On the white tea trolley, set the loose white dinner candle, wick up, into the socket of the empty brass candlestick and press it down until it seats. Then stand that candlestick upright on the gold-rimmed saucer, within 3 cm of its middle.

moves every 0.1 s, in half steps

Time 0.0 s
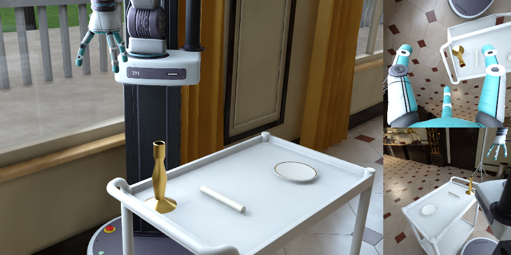C521 R448557511500600500600500498119t500431623i559534623m441534623e457478563

R498500500t500501500i499500500m501500500
R502502498500506500500t500512500i490494500m510494500
R508508494498514500500
R522516483498528500500t500510499i491495499m509495499
R535526475496544500500t500506499i491495499m509495499
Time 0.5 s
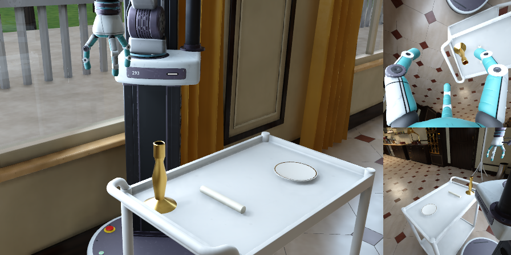C521 R451559509500600499599500487100t500444623i549528623m451528623e458478562

R547536467494560498500t500506500i490494500m510494500
R559542462494570498500t500505500i489494500m511494500
R567544462494576496500t500506500i489494500m511494500
R571546464492578494500t500507500i496498500m504498500
R573546466492578494500t500508500i496498500m504498500
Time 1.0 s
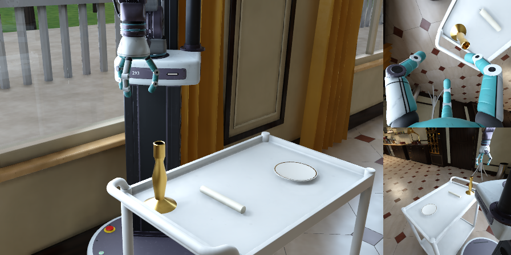C521 R469572499500600493567495426071t500454623i535520623m465520623e465484553

R577544470492578492500t500509500
R581544474492578490500t500500501i494497499m506497499
R583544476494578488500t500511498i481489495m519489495
R586546480496578488500t500505499i494497499m506497499
R588546486496576486500t500516497i489494497m511494497
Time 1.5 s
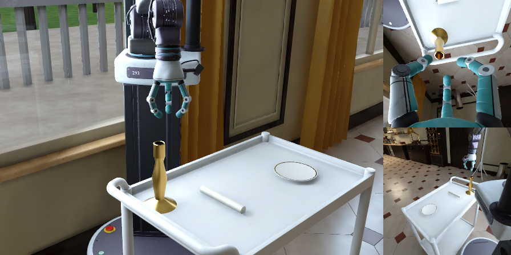C521 R491584492503599488501488401045t500465622i523513621m477513621e476493545

R590544490496576484500t500497501i510506502m490506502
R592544494496576484500
R588548498498572484500i510506502m490506502
R580554502498562484500
R566562502498546486500
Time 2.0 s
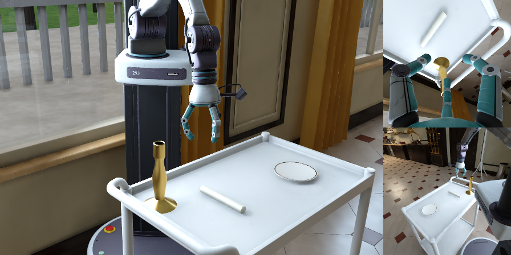C521 R513598491507598484441491420061t500462623i532518623m468518623e488503540

R550568503498532490500
R534576503498518492500
R524580505498510496500
R520582505500506496500
R520584503500504496500
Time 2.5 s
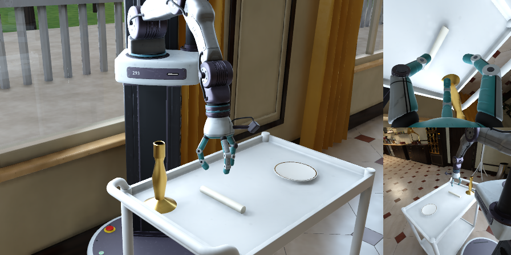C521 R521617492509598483430494428062t500462623i532519623m468519623e496518536

R518578504498504496500
R516568504498504496500
R510552504
R506534504500502498500
R502516504
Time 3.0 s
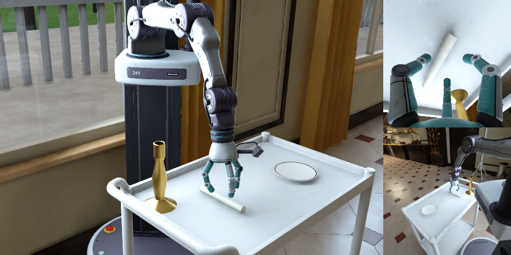C521 R525633492510598482428495431062t500462623i532519623m468519623e500533534

R500504502
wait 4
R496498500
hold
R496496502
hold
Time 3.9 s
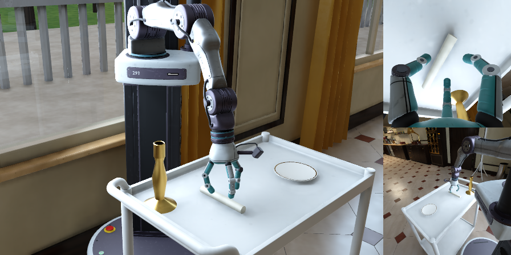C521 R525634493511598482428495431062t500462623i532519623m468519623e500533534

hold
hold
R498502500
R498506500
R498510502
R500510502t500501500i499500500m501500500
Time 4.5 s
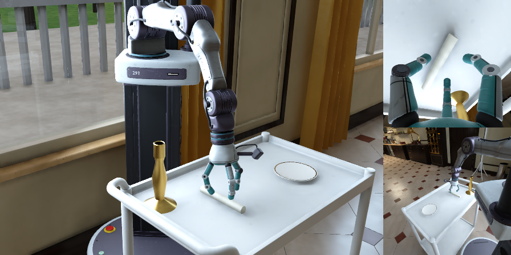C521 R526635493510598482428495431062t500462623i532519623m468519623e500534534

R500510500t500505500i496498500m504498500
R500510500
R500510502t500505500i496498500m504498500
R500510502t500505500i496498500m504498500
R500510502t500504499i495497499m505497499
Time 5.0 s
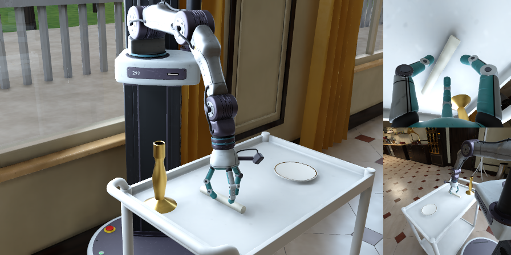C521 R526638493511598482428495431051t500468623i528516623m472516623e501538534

R498510502t500501500i499500500m501500500
R498510500t500506499i493496499m507496499
R498508500t500500501i500500501m500500501
R498508500t500499500
R498510502
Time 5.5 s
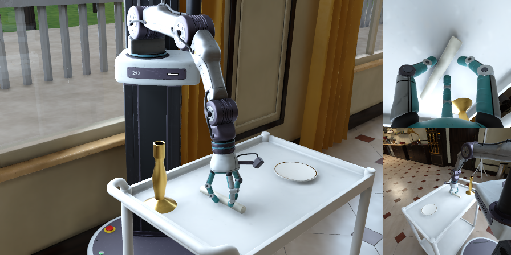C521 R526641493511598482428495431042t500472623i524514623m476514623e501541534

R496510502
R498510502
R498510500
R498498500
hold
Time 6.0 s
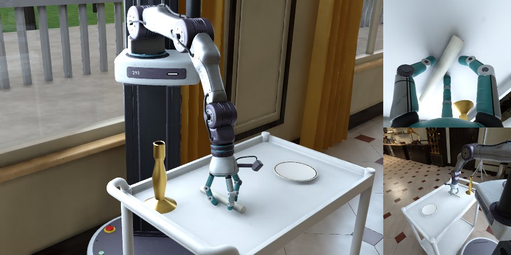C521 R526643493511598482428495431045t500470623i525515623m475514623e501542534

hold
hold
R498498502
hold
Rt500508500i492496500m507496500
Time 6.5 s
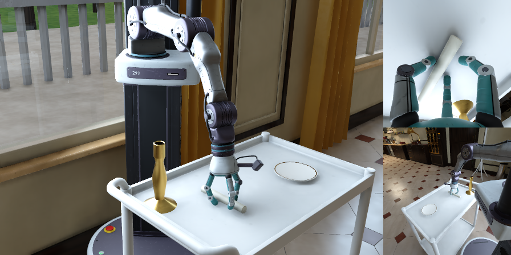C521 R526643493511598482428495431046t500470623i525515623m475515623e501542534

Rt500511500i489494500m511494500
Rt500512500i489494500m511494500
Rt500505500i496498499m504498499
Rt500504498i493496496m506497497
Rt500510495i487492492m512493493
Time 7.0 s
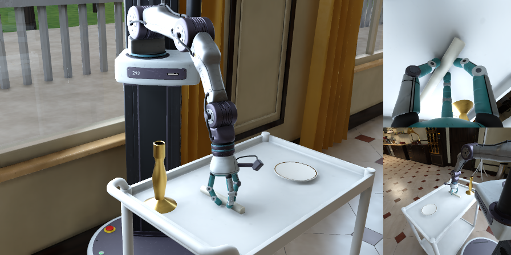C521 R526643493511598482428495431026t500479624i516509623m483510623e501542534

Rt500514493i484491491m515491491
Ri488493494m513492493
Ri492495496m510494495
Ri493495496m508494495
Ri494495496m507494495
Ri494494497m507493496
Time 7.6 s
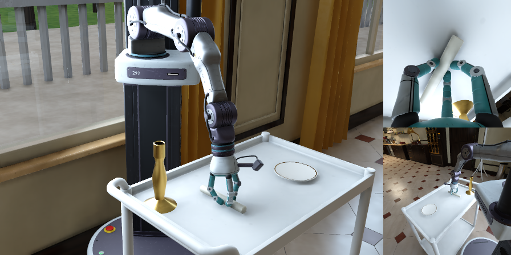C521 R526643493511598482428495431019t500478623i511506620m488507621e501542534

Ri495494497m507493496
Ri495494497m507492496
Rt500515493i495493497m507492496
Ri496493497m506491496
Ri496493497m506491495
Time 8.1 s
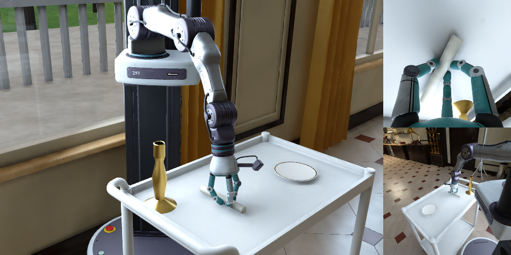C521 R526643493511598482428495431019t500478623i511506621m488507621e501542534

R498496500i496492497m506490495
R498490500i497492497m505490495e500492500
R498478502t500516493i497492497m505490495e500480500
R498464502i497492497m505490496e500466500
R498454502i498492497m504490496e500456500
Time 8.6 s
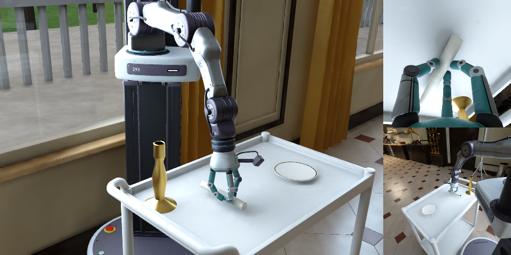C521 R526638493511598482428495431019t500478623i511506621m488507621e501538534

R498446502t500516492i498492497m503490496e500448500
R498444502i498491497m502491497e500446500
R496446500i499491497m501491497e500448500
R496452500i499491497m501490497e500454500
R498452502i499491497m501490497e500454500
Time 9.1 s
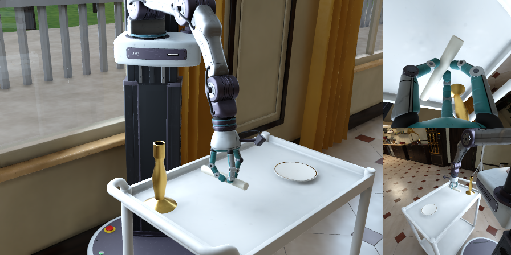C521 R526625492511598482428495431018t500479622i511506621m489506620e501524534

R498454502i499491498m501490498e500456500
R498456502i499491498m501491498e500458500
R496454502i499491497m501490497e500456500
R496454500i499491497m501490497e500456500
R498456500i499491497m501490497e500458500
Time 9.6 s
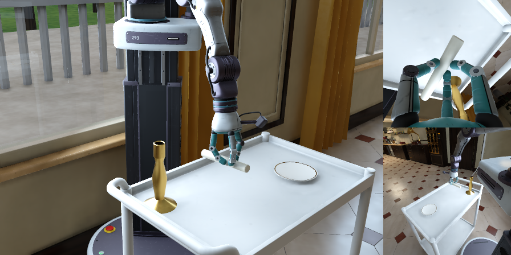C521 R526613493511598482428495431018t500479622i511506621m489506621e501512534

R498454502i499491497m501490497e500456500
R498454502i499490497m501490497e500456500
R496462502i499490497m501490497e500464500
R496476502i499490497m501490497e502476498
Ri499490497m501490497
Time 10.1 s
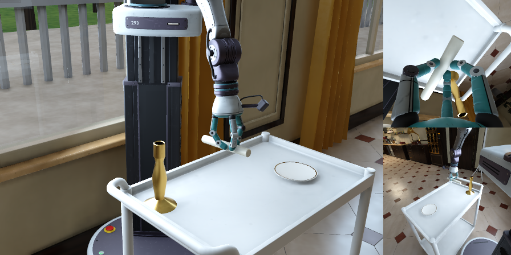C521 R526603493511598482428495431018t500479622i511506621m489506621e501502534

R498496500i499490497m501490497
Ri499490497m501490497
Ri499490497m501491497
Ri499490497m501491497
R496496502498498500500i499490497m501491497
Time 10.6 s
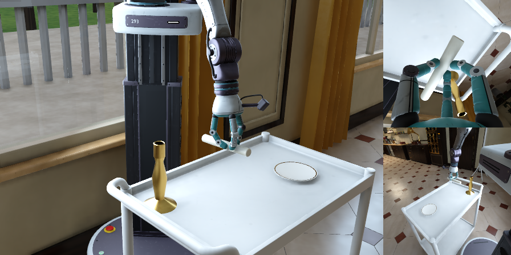C521 R526603492511598482428495431018t500479622i511506621m489506621e501502534

R494494502496492500500i499490497m501491497
R492492502494482500500i499490497m501491497
R486486500488464504500i499490497m501491497
R480482501482446506500i499490498m501491498
R478478501474432511500i499490498m501491498
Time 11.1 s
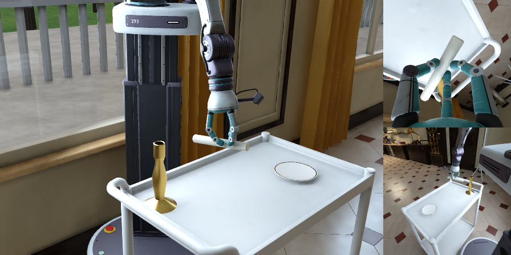C521 R524600492514596475454484413018t500479622i511506621m489507621e499497533

R476476501470426513500i499490497m501491498
R472474499468424517500t500516493i499490497m501490498
R472474499467422521500i499490497m501490498
R472474501467424525500i499490497m501491498
R472474501465426529500i499490497m501491497
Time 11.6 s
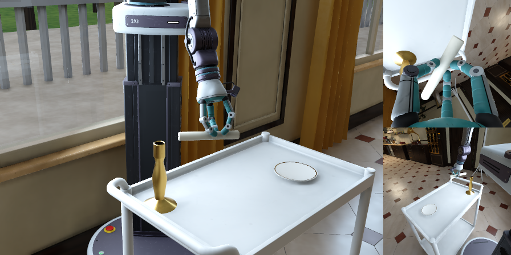C521 R518593492521589459524454414018t500479622i511507621m489506621e496489533

R472474501463426531500i499490497m501490497
R470474499461428533500i499490497m501491497
R466478501461432537500i499490496m500491497
R458478501459436539500i499490497m500491498
R444480501453444541500i499490497m500491498
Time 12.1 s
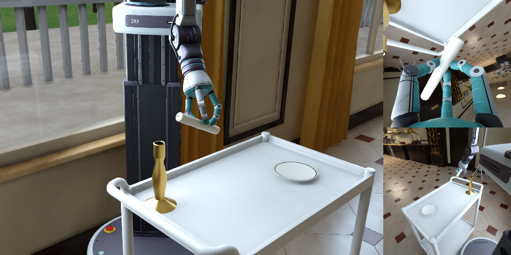C521 R510587491525577442580449467018t500479622i511507621m489507621e492486532

R430482504449450543500i499490497m501491498
R416486506447458547500i499490497m501491498
R410490508447466551500i499490497m501491498
R418496510449474547500i499490497m501491497
R432504510455482541500i498490497m501491497
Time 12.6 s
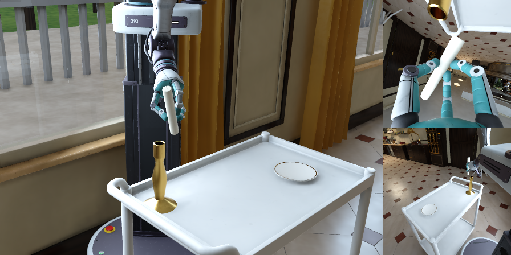C521 R490584492521554418598485514018t500479622i511507621m489506621e482495526

R452512507465490529500i498490497m501491497
R470516503474496517500i498490497m500491498
R484516500484498508500i499490497m500491498
R492512500492500502500i499490497m500491498
Ri498490497m500491498
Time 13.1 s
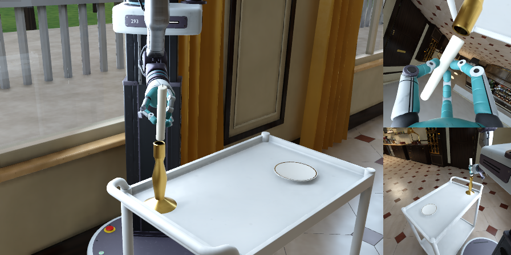C521 R485587492518542411598499519018t500479622i511507621m489507621e478509525

R496500502498500498500i498490497m500491498
Ri498490497m500491498
Ri498490497m500491498
Ri498490497m501491498
R498500500500500500500i498490497m501491498
Ri498490497m501491498
R498498502i498490497m501491498
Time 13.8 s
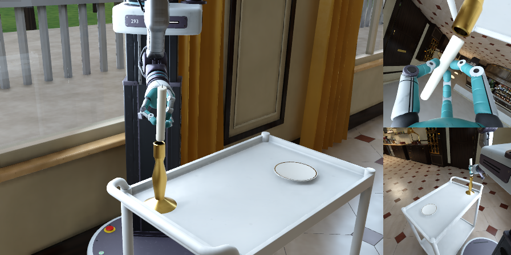C521 R485587492518541411598498519018t500479622i511507621m489507621e478510525

Ri498490497m501491498
R496502502i498490497m501491498
R494508502i498490497m501491497
R494510500i498490497m501490497
R494508500i498490497m501490497
Ri498490496m501491497
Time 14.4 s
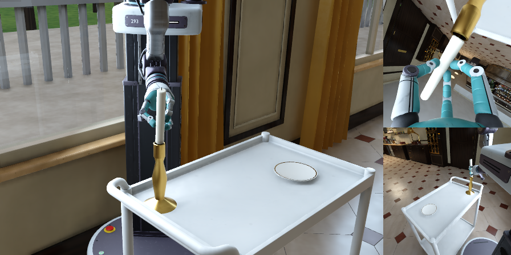C521 R485589492518541410598499519018t500479622i511507621m489507621e477511525

R496502500i498490496m501491497
R498502498i498490497m501491498
R498502498498500500500i498490497m501491498
R498500500496500498500i498490497m501491498
R496500502492500498500i498490497m501490497
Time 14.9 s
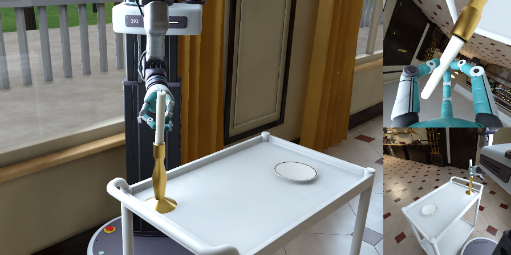C521 R485590492518540410598499519018t500479622i511507621m489507621e477513526

R496502504488500498500i498490497m501490497
R496502508484500496500i498490497m501490497
R496502510482500496500i498490497m501490497
R496502510480500497500i498490497m501490497
R496502510480500497500i498490497m501490497
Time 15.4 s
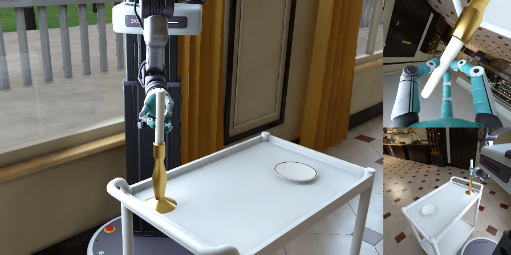C521 R485590493519526405598499519018t500479622i511507621m489507621e477522527

R496504510482500496500i498490497m501490497
R496504510484500496500i498490497m501490497
R496504508488500496500i498490497m501490497
R496506506492500498500i498490497m501490497
R496508504i498490497m501490497
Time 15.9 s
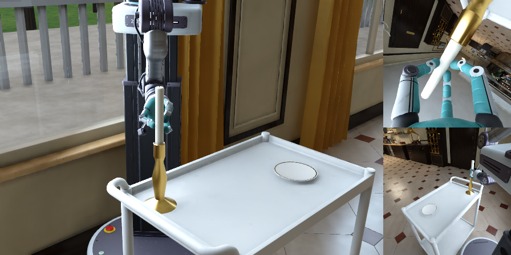C521 R484591495519513403598498519018t500479622i511507621m489507621e476530530

R498508502500500500500i498490497m501490497
R498510502i498490496m501490497
R498510502i498490496m501490497
R498510502i498490497m501490498
R498510502i498490497m501490498
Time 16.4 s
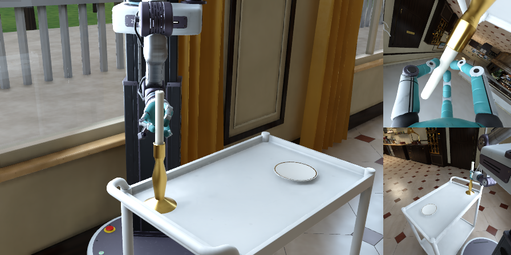C521 R484594495519513403598498519018t500479622i511507621m489507621e476533531

R498510502i498490497m501490498
R498510500i498490497m501490497
R498510500i498490497m501490497
R498510502i499490497m501490497
R498510502i499490497m501490497
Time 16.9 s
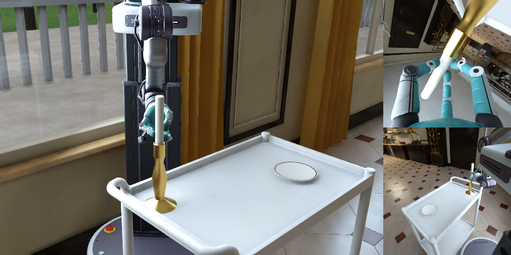C521 R484597495519513403598498519018t500479622i511507621m489507621e476535532

R498510500i499490497m501490497
R498506500502500500500i499490497m501490497
R498500500500500500500i499490497m501490497
R498498500500500500500i499490497m501490498
R498500500i499490497m500491498
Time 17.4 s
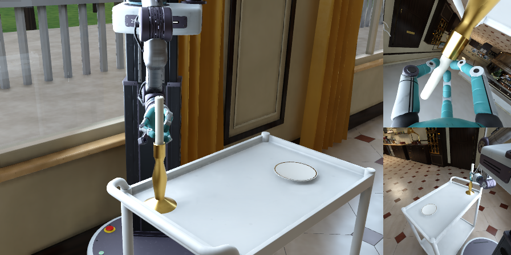C521 R484597495519513403598499519018t500479622i511507621m489507621e476536532

Ri498490497m500491498
Ri498490497m501490498
Ri498490497m501490498
Rt500515494i497494497m502494498
R498500500502500500500t500507498i499496499m501497499
Rt500499500i501500500m499500500
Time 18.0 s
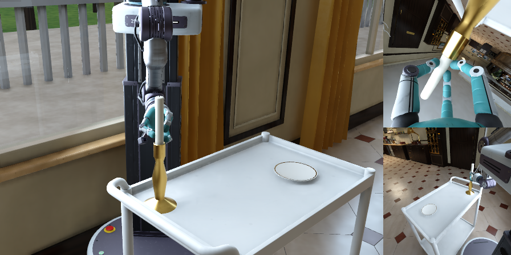C521 R484597495519514403598499519019t500478623i512507621m489507621e476536532

Rt500498500i502501500m498501500
Rt500496500i504503500m496502500
Rt500492500i511506501m489506501
Rt500492500i510506502m487507502
Rt500498500i509505501m491505501
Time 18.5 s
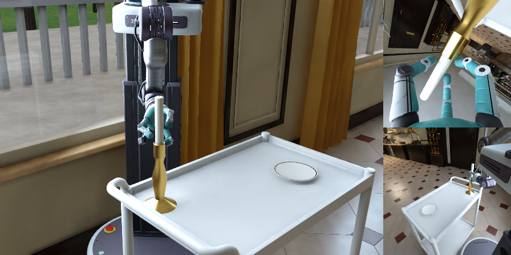C521 R484597495519514403598498519037t500470623i519511622m480512622e476535532

Rt500500501i508504501m495503501
R498504502t500493500i511506500m491505500
R498510502502500500500
R498522502506500502500i506503500m494504500
R498534502510500504500
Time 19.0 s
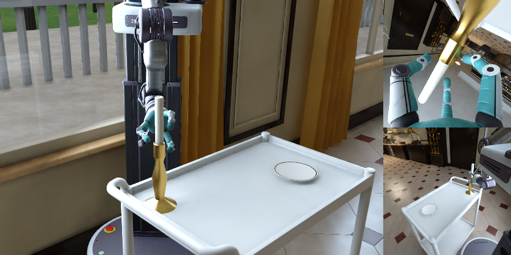C521 R484601495519517403598499519060t500463623i532518623m468518623e476537533

R498542502512500504500
R498544500514500504500
R498544500514500504500
R498542502512500502500
R498534502510500502500
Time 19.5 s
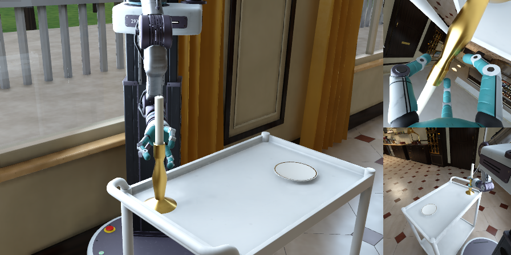C521 R484613495519528406598499519061t500462623i532519623m468519623e475541535

R498522502508500502500
R498510502
R498504502
hold
hold
Rt500502500i498499500m502499500
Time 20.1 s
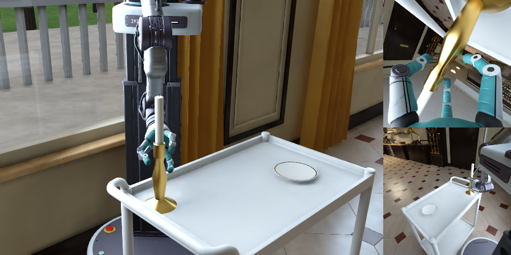C521 R484615496519530407598500520061t500462623i532519623m468519623e475542536

Rt500512500i490494500m510494500
hold
Rt500512500i490494500m510494500
Rt500512500i490494500m510494500
Rt500512500i490494500m510494500
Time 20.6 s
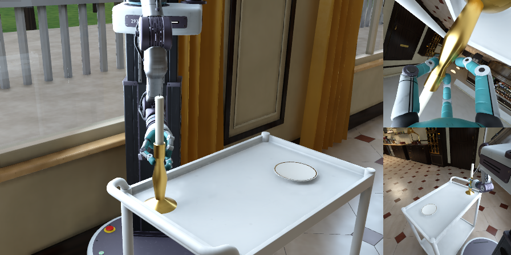C521 R484615496519530406598500519032t500477624i519511623m480512623e475542536

Rt500501499i496498500m504498500
Rt500504497i498499498m506497497
Rt500509495i494496495m510494494
Rt500512495i491495494m512493493
R498500500500500500500i493496497
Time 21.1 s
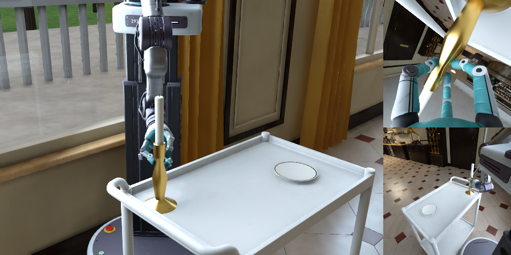C521 R485615496519530407598500520026t500477623i514508620m483510622e475542536

Rt500512496m511493495
Rm510494495
Ri493496497m511494495
hold
R498494500
